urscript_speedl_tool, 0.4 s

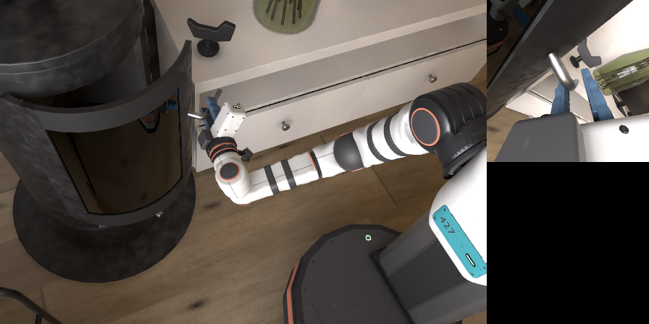R -1 889 642, -30 15 94, 33 -91 25, 24. Camera 1530, 8 87 49, 100 -10 0

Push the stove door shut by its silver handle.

speedl(in_tool([0.002, 0.000, 0.013, 0.02, 0.03, 0.00]), a=5)
rq_move(255)
